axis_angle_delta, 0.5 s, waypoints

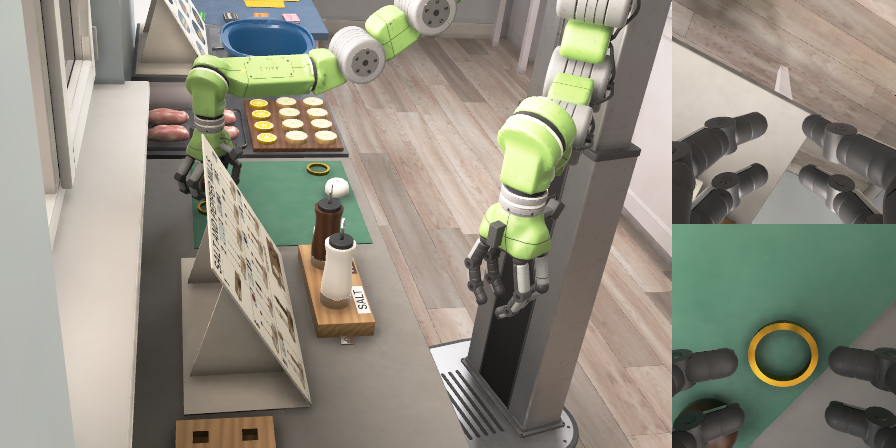R 616 -211 43, 0 0 -100, 88 48 0, 48, tips 19 -32 130, 18 32 130, -18 32 131, -18 -32 131. L 384 501 228, 0 0 -100, -26 97 0, 21, tips 18 18 147, 18 -18 147, -18 -18 146, -18 18 147. Base. Camera 994 1253 887, -36 -78 -51, -92 37 8

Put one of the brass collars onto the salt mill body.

right position: -0.1 0.2 -4.3; gripper: 4.9; thumb: 0.0 0.0 0.0; index: 0.0 0.0 0.0; middle: 0.0 0.0 0.0; ring: 0.0 0.0 0.0
left position: 0.0 0.0 0.0; gripper: 2.1; thumb: 0.0 0.0 0.0; index: 0.0 0.0 -0.1; middle: 0.0 0.1 0.0; ring: 0.0 0.0 0.0
base: 0.0 0.0 0.0
